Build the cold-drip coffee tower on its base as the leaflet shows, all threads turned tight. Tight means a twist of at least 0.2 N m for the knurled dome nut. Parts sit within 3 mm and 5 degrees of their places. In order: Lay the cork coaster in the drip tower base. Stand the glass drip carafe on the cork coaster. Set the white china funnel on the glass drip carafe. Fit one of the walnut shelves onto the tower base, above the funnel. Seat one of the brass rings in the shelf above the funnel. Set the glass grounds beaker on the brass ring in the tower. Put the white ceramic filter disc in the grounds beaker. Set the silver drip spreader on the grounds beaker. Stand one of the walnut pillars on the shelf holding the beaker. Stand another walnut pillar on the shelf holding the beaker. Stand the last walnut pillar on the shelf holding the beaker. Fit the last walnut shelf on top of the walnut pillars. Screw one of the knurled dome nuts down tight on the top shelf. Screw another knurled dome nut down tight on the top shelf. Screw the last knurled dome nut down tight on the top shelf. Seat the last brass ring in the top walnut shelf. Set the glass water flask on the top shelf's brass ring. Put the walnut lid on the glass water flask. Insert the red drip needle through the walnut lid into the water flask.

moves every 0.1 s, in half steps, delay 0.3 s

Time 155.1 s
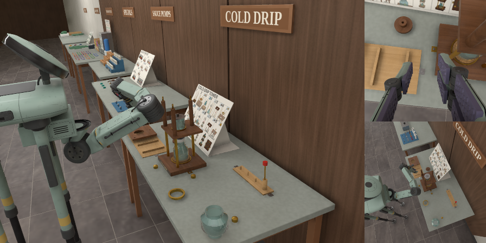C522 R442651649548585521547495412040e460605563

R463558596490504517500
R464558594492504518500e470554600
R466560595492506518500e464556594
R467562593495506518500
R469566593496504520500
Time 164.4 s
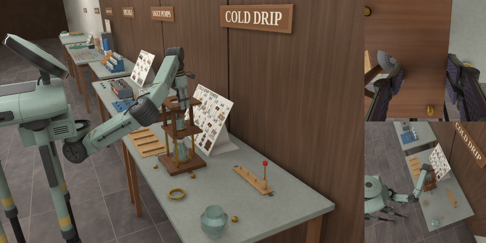C522 R494619606507600503539500408055e456600531

R500500500
hold
hold
hold
R500488500
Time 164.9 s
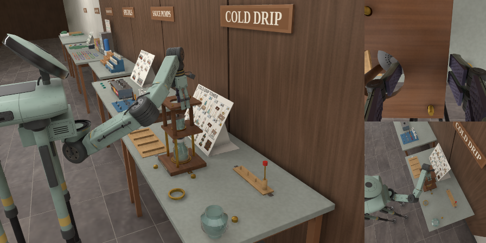C522 R494619606507600503539500408068e456600531

R498464499
R500448488501498498500
R509448468507496495500
R524468440511494492487
R536492415512492491500
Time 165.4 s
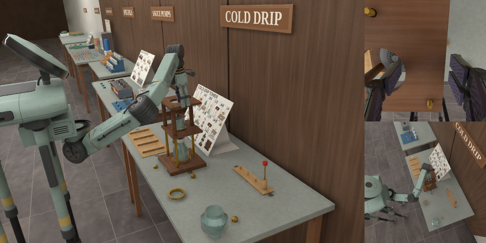C522 R494613605507600503539500408068e455597533

R543518402508490493500
R541538406505490496500
R539554409503488499500
R538564411499488502500e483534431
R537568413497488501500e481528439
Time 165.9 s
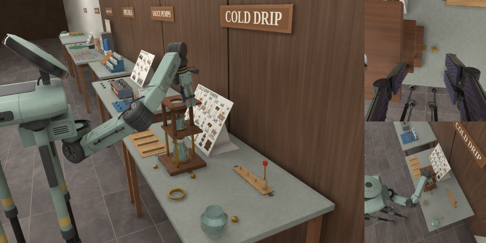C522 R502613585513598512546505411055e452602515

R534568418497490501500
R536572419496490503500e481528453
R536574419496488503500e477520455
R533570420497488501500
R534572418497488501500
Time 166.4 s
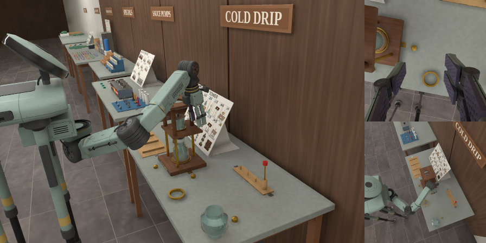C522 R512631562510599512555505417055e448611499

R535576416496490500500
R535574421496490500500
R533572420497490501500
R533574420497488501500
R535572421496488500500
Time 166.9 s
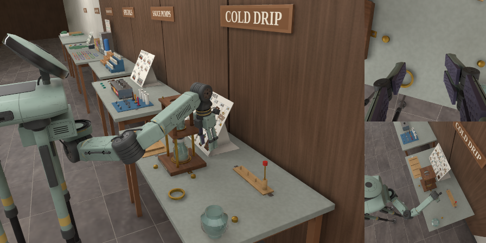C522 R521650541508599510563503423055e444620490

R532572422496490500500
R533574420497490501500
R533574420497490501500
R532574422496488500500
R532576422496488500500
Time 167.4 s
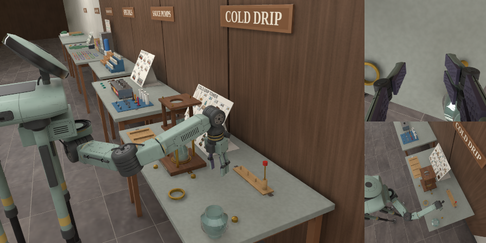C522 R530671518505599509572503430055e443630486

R532574426496490500500
R530570434496492500500
R523560446497494498500
R517546461497494498500
R511528476
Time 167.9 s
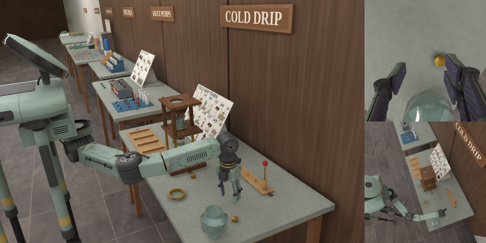C522 R537689500503600507578502437055e446638488

hold
hold
hold
R500500500
R500510500
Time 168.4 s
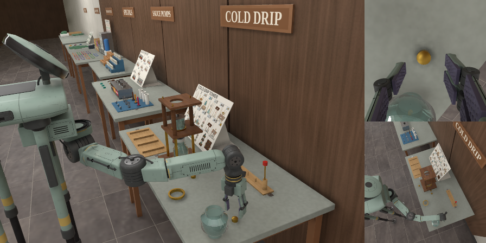C522 R540695495504600505579500439055e447641489

R501524503
R500536504
R500540504
R500536504
R500534504
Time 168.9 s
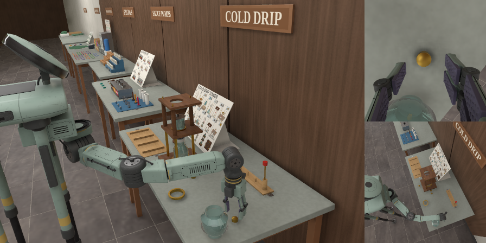C522 R540700495504600505579500439055e447643489

R500524504
hold
hold
R500498500500500500461
hold
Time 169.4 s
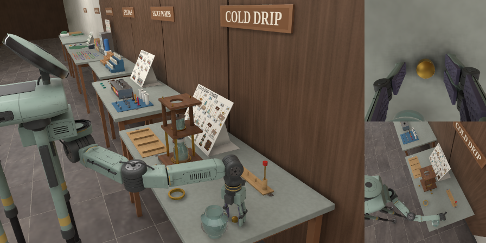C522 R540707496504600505579500439055e447647489

R500500500
hold
hold
hold
hold
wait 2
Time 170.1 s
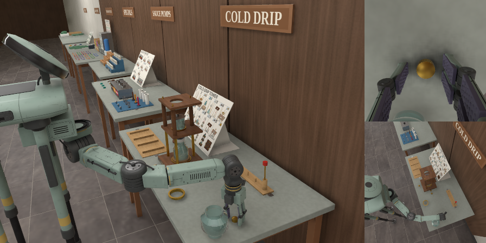C522 R540707496504600505579500439041e447647489

hold
hold
hold
R500496500500500500490
R500478500
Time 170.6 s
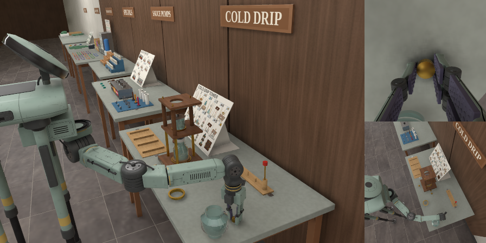C522 R540707496504600505579500439023e447647489

R500458500
R500450500
R500458500
R501474498
hold
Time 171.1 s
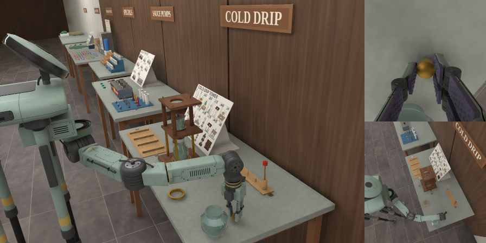C522 R540700496504600505579500439023e447643489

hold
hold
hold
R496482516500498500500
R491462534
R487442552500496500500
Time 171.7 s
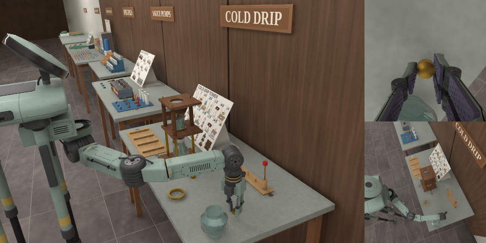C522 R540697496504600505579500439023e447642489

R484432562502494501500
R481426572502494501500
R480426578502494501500
R479426580501494503500
R480426581501492503500
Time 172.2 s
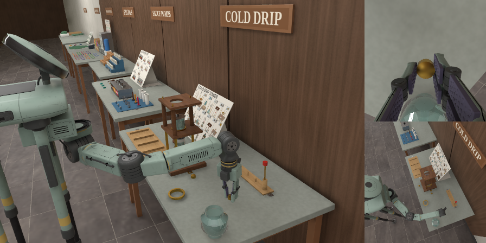C522 R536682509504600505582500442023e446635489

R480428582
R478430581502494501500
R478428581502494501500e510452528
R478426581502492501500e509446533
R478430581500494500500
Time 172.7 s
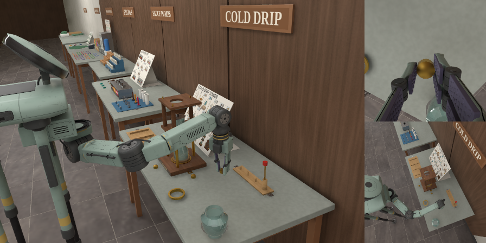C522 R531664530503600506585501447023e448625493

R480430582500494500500
R480432581502494501500
R480430582502494501500
R477428583
R477432583500496500500
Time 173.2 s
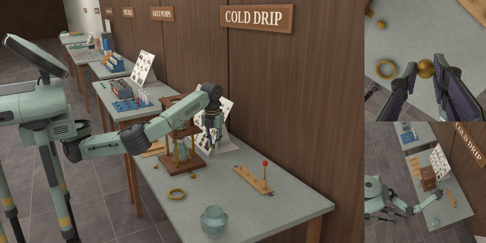C522 R525645552502600506588501452023e451613503

R477432583503494499500
R477432583503494499500
R477432583503496499500
R478434586504496497500
R476436589506496497500
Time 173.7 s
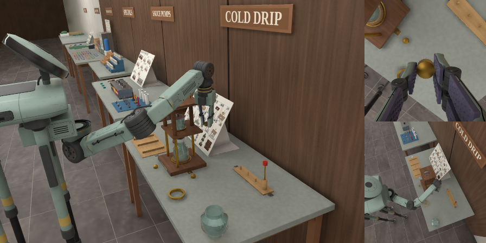C522 R519627574502600508590501456023e454603517

R475442587506496497500e505480565
R474450593505496498500
R473462599504496497500
R471476603501496498500
R472488601498498499500
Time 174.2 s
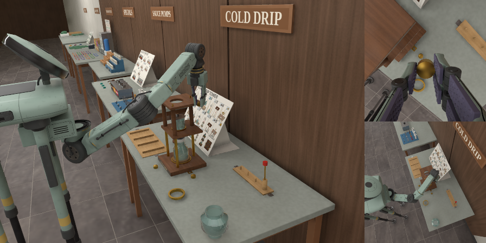C522 R513611597503599512591502459023e455597535

R474498597495498502500
R478508586492498502500
R484512562493498501500
R489514540496500500500
R495508518
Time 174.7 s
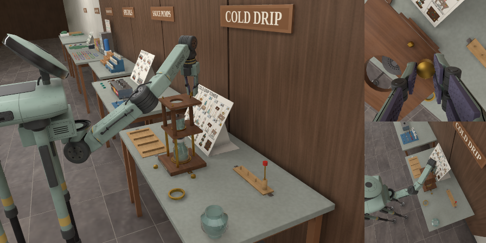C522 R506608622502600509592501461023e454594558

hold
R500500500
R500500500
R500500500499500502500
R499502502
R499506502499500502500
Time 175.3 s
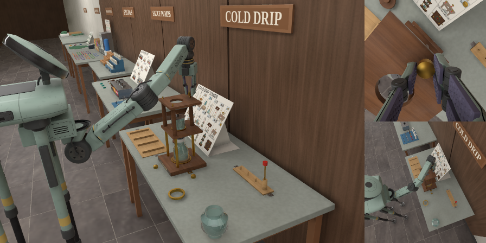C522 R504610627502600507592500461023e454595562

R500508500
R501508498
R500508500
R500508500
hold
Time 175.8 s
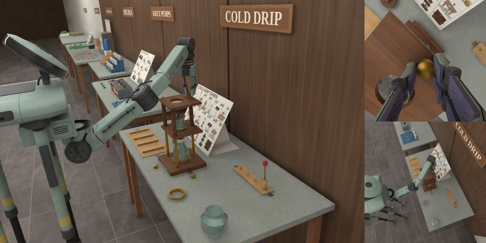C522 R504612628501600506592501461023e454595563

hold
hold
R500504500
R500508500500508500500
R502508501500548504500
R502504501501592507500
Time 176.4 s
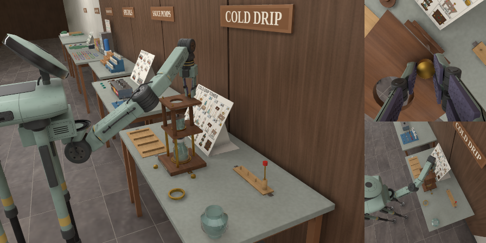C522 R504613628501600506592501461023e455596562

R502504501501616507500
R502504501502620508500
R502504501502624508500
R503504499502622508500
R503504499502622508500
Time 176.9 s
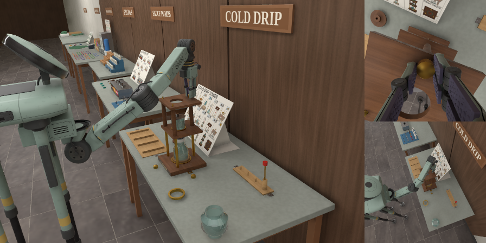C522 R504613628502600506550504414023e454595562

R503504499504620509500
R503502499502624508500
R503502499502622508500
R503502499502620508500e500498496
R504502497502622508500
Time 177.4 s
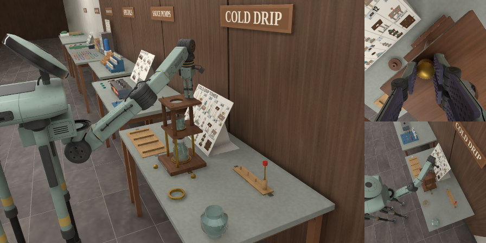C522 R504613628501600506446506416023e453592562

R503502499501622507500e498502499
R503502499501614507500
R503502499502580505500
R503502499501542503500
R503502499501516503500
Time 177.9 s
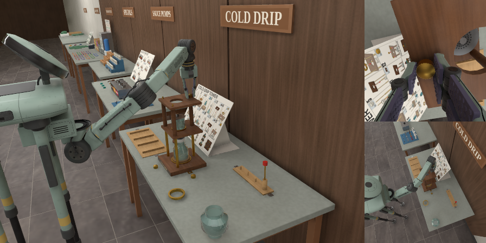C522 R505614628502600506400502509023e452592561

hold
hold
R503502499500500500510
R503502499500492500509e506508501
R503502499499454497500
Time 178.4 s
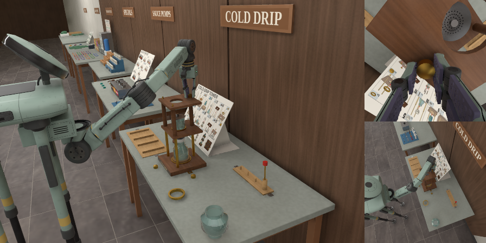C522 R505614628502600506407499537023e452591561

R500502500500412496500
R498498499499388493500
R500498500498384492500
R500500500498384492500
R499502502497384494500
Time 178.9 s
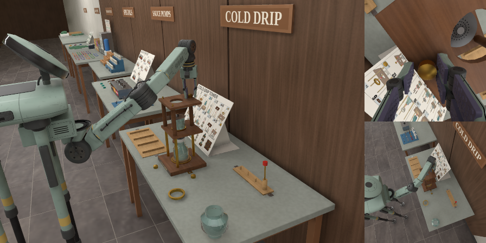C522 R505614627501600506400502496032e453593560

R500500500498386495500
R499500502499384493500
R500500500499384493500
R500500500498386492500
R500500500498386492500
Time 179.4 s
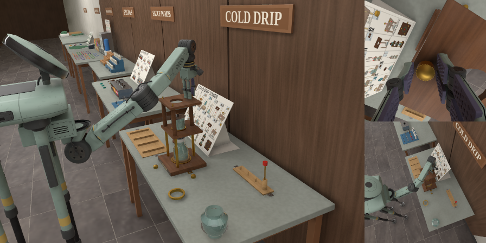C522 R505614628501600506454506412032e455595561

R499500502499386493500
R500500500499386493500
R500500500498384492500
R498502499498384492500
R497500501498386495500
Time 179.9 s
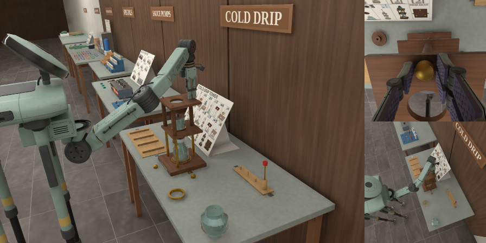C522 R505614628501600506553505415032e455597562

R500500500498384495500e498500503
R500500500499386493500
R500500500498386492500
R500500500498384492500e497496501
R499500502499386493500
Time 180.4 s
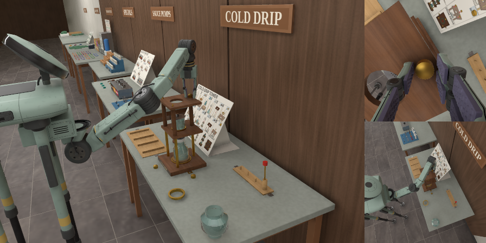C522 R505614628501600506600499502032e456598562

R500500500499384493500
R500500500499386493500e500498500
R500500500498386492500
R500500500498386492500
R500500500497386494500
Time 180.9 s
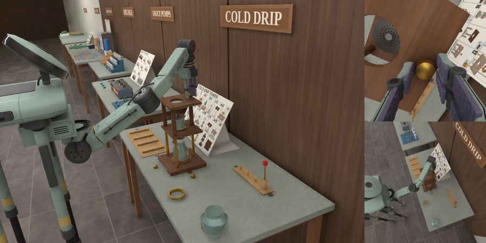C522 R505614628501600506548494588032e456598562

R500502500497386494500e500498500
R499500502499390493483
R500498500500424496500
hold
R500500500501532503500
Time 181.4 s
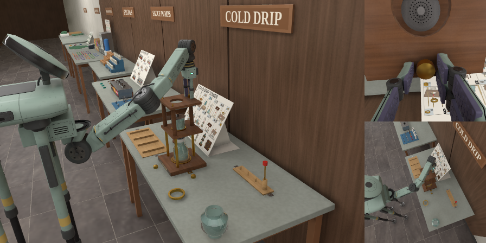C522 R504614628502600505449496586032e456598562

R500500500500584504500
R500500500501610507500
R500500500501616507500
R500500500503614506500
R500500500503614506500
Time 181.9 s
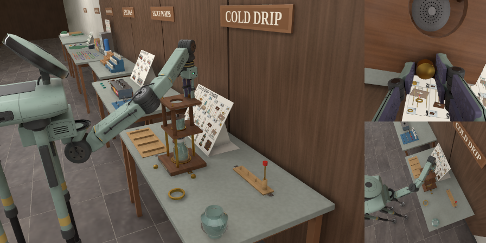C522 R505614628501600505463496593025e455597562

R500500500503616506500
R499500502503614506500
R502500501503618506500e492486498
R502500501502618508500
R502498501502616505500
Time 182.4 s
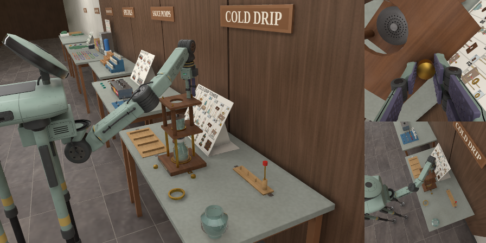C522 R504614628501600505561495579024e455595561

R502498501502614505500
R502500501502616505500
R503500499503616506500
R503500499503616506500
R503500499502614508500e500498500
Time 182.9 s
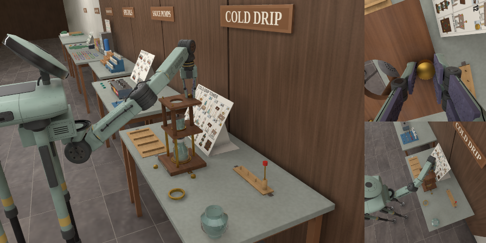C522 R504614628501600506599500486023e453593561

R503500499502616508500
R503500499502616508500e503504499
R501500498502616508500
R501500498502614508500e503502499
R501500498502618508500
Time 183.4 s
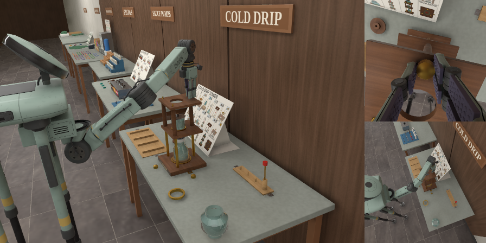C522 R504614628501600506537505407023e452592561

R501500498502616508500e501502498
R501500498502614508500
R501500498501618507500e501502498
R500500500501618507500
R500500500501616507500e502502501
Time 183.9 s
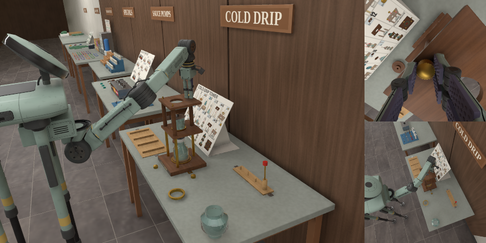C522 R504614628501600506439506421023e452592561

R500500500502616508500
R500498500502608508500e502504501
R500498500502576505500
R500498500501540503500
R500498500501516503500
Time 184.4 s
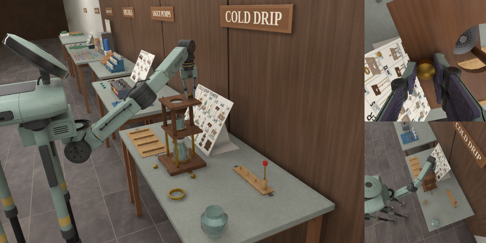C522 R505614628502600506401501513023e452592560

hold
hold
R500498500502500501510
R500498500500494500509
R500500500499454497500
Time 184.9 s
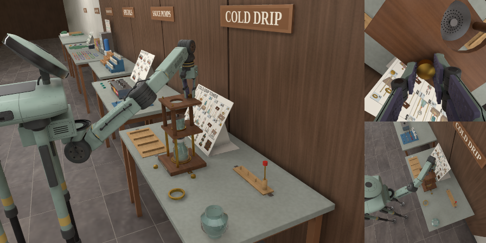C522 R505614628502600505408499540023e452592561

R499502502500412496500
R500500500498388495500
R500500500499386493500
R500500500499386493500
R501502498498384492500
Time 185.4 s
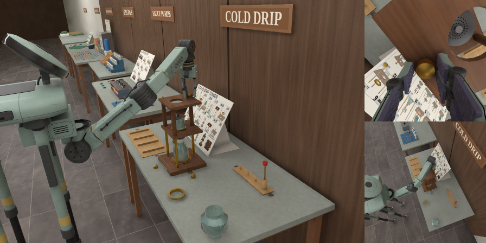C522 R505614628501600506400501499032e453593561

R500500500498382492500
R499500502498382492500
R500500500499384493500
R500500500498384495500
R500500500498382492500
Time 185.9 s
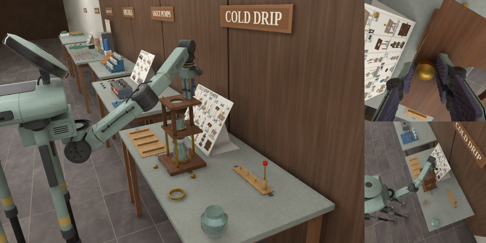C522 R504614628501600506451506413032e455595561

R499500502498384492500
R500500500499384493500
R500500500499382493500
R500500500499384493500
R500500500498384492500
